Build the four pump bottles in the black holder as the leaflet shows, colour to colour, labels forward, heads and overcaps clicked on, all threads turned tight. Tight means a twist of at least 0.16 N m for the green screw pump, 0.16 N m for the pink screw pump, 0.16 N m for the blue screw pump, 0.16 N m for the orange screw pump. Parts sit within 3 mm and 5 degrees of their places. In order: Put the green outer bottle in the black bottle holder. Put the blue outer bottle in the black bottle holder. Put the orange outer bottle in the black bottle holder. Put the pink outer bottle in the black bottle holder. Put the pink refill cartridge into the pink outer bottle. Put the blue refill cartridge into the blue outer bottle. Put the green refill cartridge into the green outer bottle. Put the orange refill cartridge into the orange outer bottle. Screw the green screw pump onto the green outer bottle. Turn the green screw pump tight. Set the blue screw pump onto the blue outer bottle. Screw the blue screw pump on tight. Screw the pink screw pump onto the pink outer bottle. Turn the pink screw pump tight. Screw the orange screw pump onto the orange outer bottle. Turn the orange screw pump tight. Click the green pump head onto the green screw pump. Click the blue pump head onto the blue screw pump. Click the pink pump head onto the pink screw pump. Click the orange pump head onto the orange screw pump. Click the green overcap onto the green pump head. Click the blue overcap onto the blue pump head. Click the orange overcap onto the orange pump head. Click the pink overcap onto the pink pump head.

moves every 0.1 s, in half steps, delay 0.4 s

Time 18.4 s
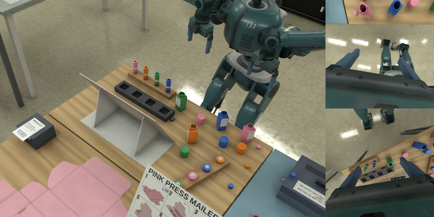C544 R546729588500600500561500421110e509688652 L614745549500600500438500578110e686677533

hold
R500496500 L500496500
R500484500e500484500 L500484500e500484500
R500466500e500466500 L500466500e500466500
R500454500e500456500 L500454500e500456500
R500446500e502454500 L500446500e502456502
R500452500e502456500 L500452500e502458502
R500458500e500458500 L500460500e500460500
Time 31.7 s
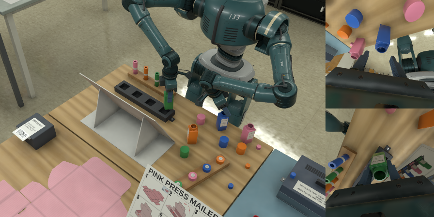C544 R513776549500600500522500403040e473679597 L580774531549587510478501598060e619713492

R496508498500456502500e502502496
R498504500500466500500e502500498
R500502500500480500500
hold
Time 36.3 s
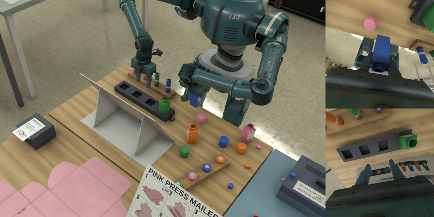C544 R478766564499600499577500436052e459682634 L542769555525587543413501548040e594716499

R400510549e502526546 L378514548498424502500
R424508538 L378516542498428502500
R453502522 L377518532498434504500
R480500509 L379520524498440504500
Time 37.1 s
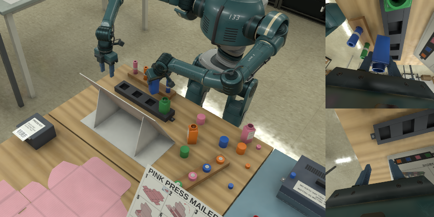C544 R439769584499600498577500436052e459690653 L490774577473587542417501444040e568718518

L496504496
hold
hold
hold
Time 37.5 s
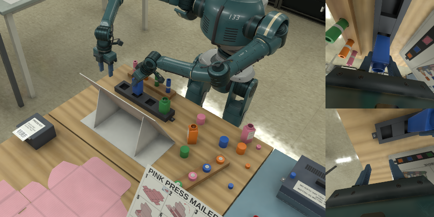C544 R438769584499600499577500436052e459690653 L475778579462587532436500423040e562719526

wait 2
L502504502502500500500
L502510504502498500500
L502516502
L500522500
L500526500
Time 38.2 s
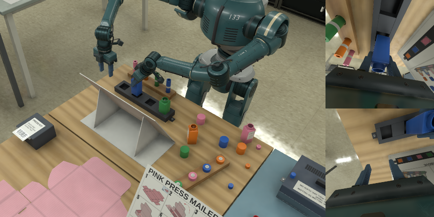C544 R439769584499600499577500436052e459690653 L475778578461587531437500423040e562719526

L500528500
L500522500
L500516500
hold
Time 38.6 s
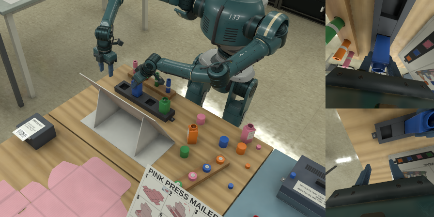C544 R439769584499600499577500436052e459690653 L475782579461586532437500422040e562721527

hold
hold
hold
L500500500500500500512
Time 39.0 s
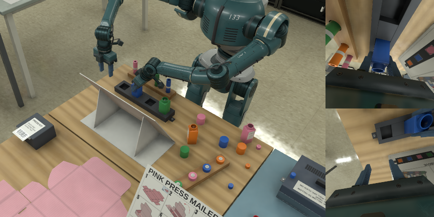C544 R439769584499600499577500436052e459690653 L475787579461586532437501422040e562724528

hold
hold
hold
L500494500
L500470500
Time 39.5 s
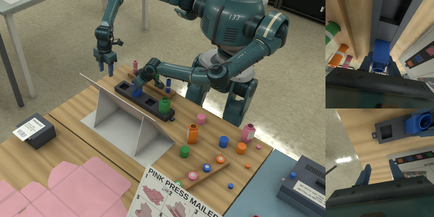C544 R439769584499600499577500436052e459690653 L475787579461586532437501422048e562724528

L502442500500502500508
L508426498500504500500
L520424491500510498500
L553442473500520498500
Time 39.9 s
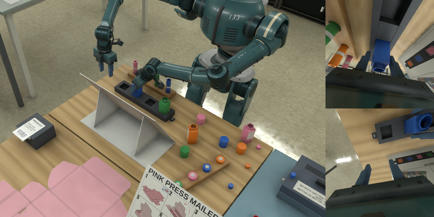C544 R439769584499600499577500436052e459690653 L475786579461586532437501422052e562722527

R504500496500500500508 L586462460498530498500
R525500481502506498500 L606476449498538498500
R550498463506510496500 L613486446498544496500
R577498446508514494500 L615492446498548496500
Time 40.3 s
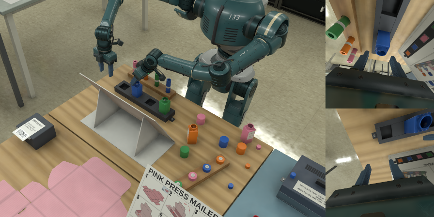C544 R439769584499600499577500436052e459690653 L479770577463587534433500426060e566715519

R595498431508518492500 L615496446498552496500
R604498427509522490500e501486410 L619498444496556496500
R604498425511524487500 L619500444496558496500
R604498425509524488500 L617502442496560496500
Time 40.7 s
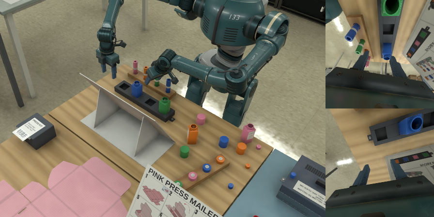C544 R446769578501600501574500432060e458689645 L502765566475588540415500448060e582713504

R606498425509526486500 L617504442496562496500
R606496425509526484500 L617506442496562498500
R608496424509526484500e530508412 L619506440496564498500
R608498422507528484500e536510412 L619506438496564500500
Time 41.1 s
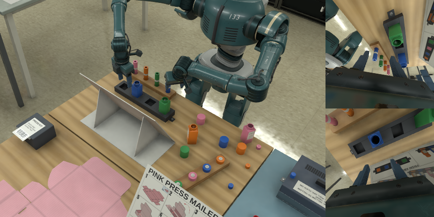C544 R469768562509599508561500421060e460688625 L527765554493590544401499486060e600712495

R606498423505528484500e538516420 L617508438496562500500
R606500423505528482500e542522424 L617510438496560500500
R606500421505526482500 L615510438496558500500
R606502421503524484500 L615510436496554500500
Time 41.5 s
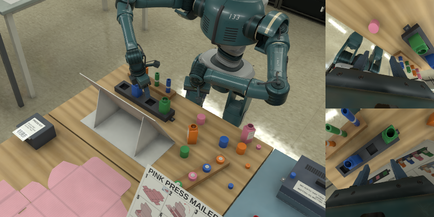C544 R489768547521597512547501412060e464689610 L549766544511591540403500526060e612710492

R604502421501524486500 L615514436498550500500
R604506421501522486500 L613516440498546500500e603482525
R598512425501520486500 L607518445498542502500e600480533
R577520440499518488500 L584520454498536502500
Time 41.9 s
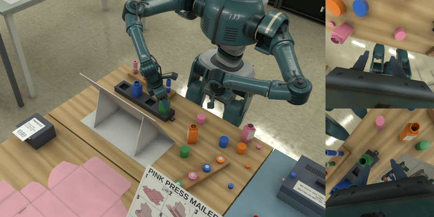C544 R512767530535593511527501404060e474694593 L574767530524593529424499565060e632707491

R552524459498514492500 L556522467498528500500
R525516479 L529516483500518498500
R506506492500502498500
hold
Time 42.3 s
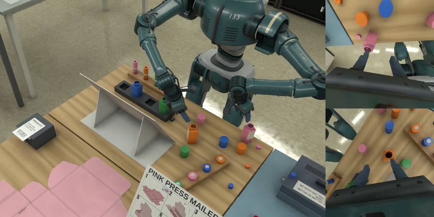C544 R538769512547588505510501400060e491702577 L601771516530594516454499589060e658703499

hold
hold
hold
hold
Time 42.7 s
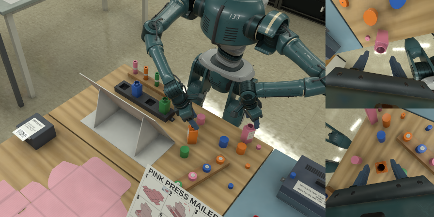C544 R542772508550587503505500400060e494705575 L606773513532594513464500593060e661704500

R500512502 L500512500
R500526502 L498526498500498500500
R500544502 L498544498
R500554500 L500554500
R500554500 L500552500
R500546500 L500544500
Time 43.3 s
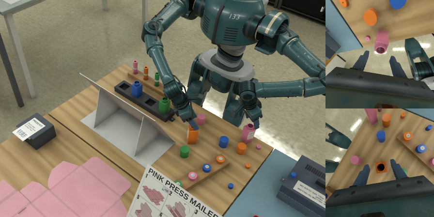C544 R542774508550586503505500400060e494707575 L606775513532594513464500593060e660704500

R500532500 L500532500
R500518500 L500518500
hold
R500502500
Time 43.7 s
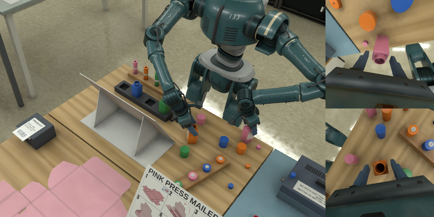C544 R542784508550586503505501400060e496712575 L606784513532594513463500593060e658707499

R500500500500502500460 L500500500498500500460
R500500500500500500460 L500500498500500500460
R500500500500500500460 L500500500500500500460
R500500500500500500460 L500500500500500500460
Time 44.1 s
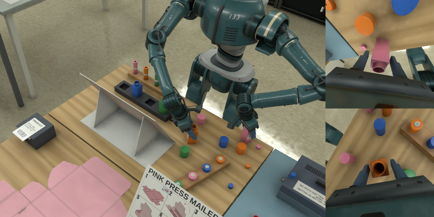C544 R542788508550586503505500400060e498715575 L606789513532594513463500593060e657709499

R500500500500500500460 L500500500500500500460
L500500500500500500490
L500500500500500500490
L500500500500500500490
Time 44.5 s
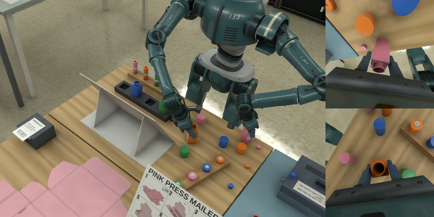C544 R542788508550586503505500400040e498715575 L606789513532594513463500593042e657709499

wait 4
R492478504500506500500e480476505 L490478506500494500500
R478458509500512500500 L477458515500488500500
R447446521500522500500 L448452539500476500500
R422444536500534500500 L421458562500466500500e435500473
R408444545500542500500 L406462575500458500500e417506472
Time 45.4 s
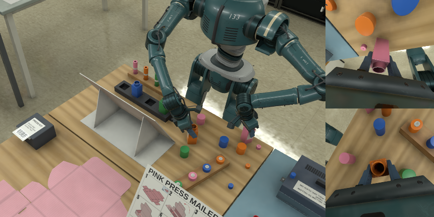C544 R542788508550586503504501400040e496713575 L606789513532594513462500593040e657709499

R408448551500546498500 L404468581500452502500
R409448557502550498500 L404474583500446502500
R411452559502554500500 L404476581500444502500
R411456563502558500500e453434602 L400478581500440502500
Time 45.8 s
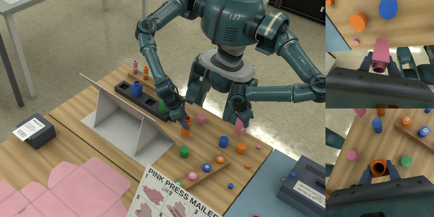C544 R530776514549587492484500401040e479701587 L593779523529594519444500583040e645709494

R411456567500562500500 L398478579500436502500
R413458570500564500500 L396480573500434502500
R416462574502566500500e482464617 L391484570500432502500e409508515
R418466578502566498500e484498625 L385486566500432502500
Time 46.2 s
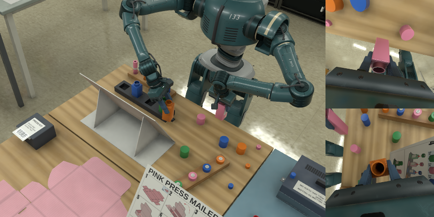C544 R512767524544587476451500413040e467692604 L574774538520594527419500559040e631712492

R416470582502566498500e491518631 L383488560500432502500
R418476586502566500500e500532628 L380492550500434502500
R420486590502566502500e512534620 L378496540498436502500
R423498596502564502500 L373502528498440504500
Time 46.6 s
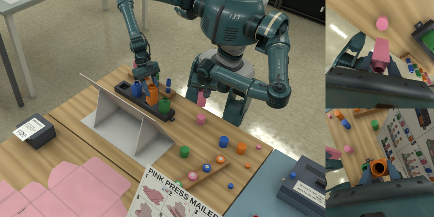C544 R491757541525586456413500451040e459680636 L549769556503594534400501508040e605715495

R427510600502562500500 L371508516498444504500
R435530599502558500500 L374522500500448502500
R445550593502554500500 L385536488500452502500
R458576578502550500500 L415548482498458504500
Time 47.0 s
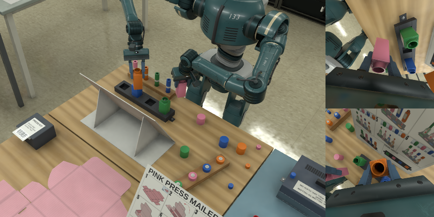C544 R476752558504586450400500492040e460686657 L526767566490594532406501466040e590716501

R471592558502546500500 L449548483498468504500
R484586535500540500500 L479532487498482502500
R491568516500532500500e487514479 L494514490e502504502
R496538506500518500500 Le502502500
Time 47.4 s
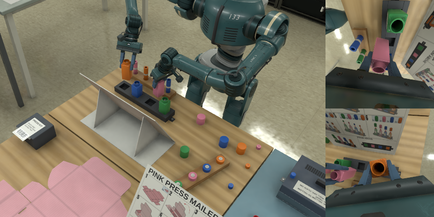C544 R462758579483586453406501535040e467695678 L500772567478594526425501433040e574718512

R500514504
R500500500
hold
hold
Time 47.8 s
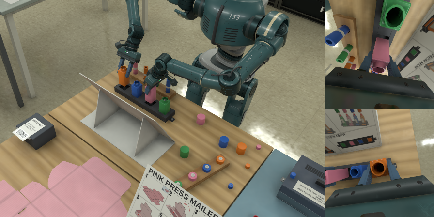C544 R457777588469587461422500562040e467699678 L493778565473594521437500423040e572721515

hold
hold
R498504504 L502504498502498500500
R498510506500502502500 L502510496504498502500
R500518506 L500518498
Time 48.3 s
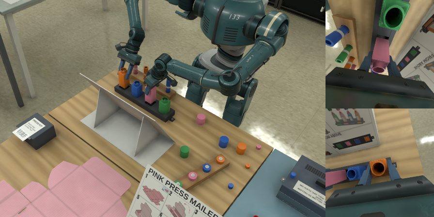C544 R457778588468587461422500563040e467700678 L493779565473594521436500423040e572721515

R502524502498500500500 L500522500
R500530500 L500528500
R500530500 L500532500
R500524500 L500526500
R500516500 L500516500
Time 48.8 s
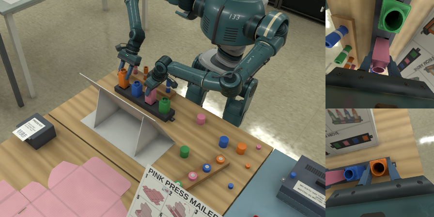C544 R457780589467586461423499564040e467700678 L493781564472593523437501422040e573723515

R500508500
L502502500
hold
hold
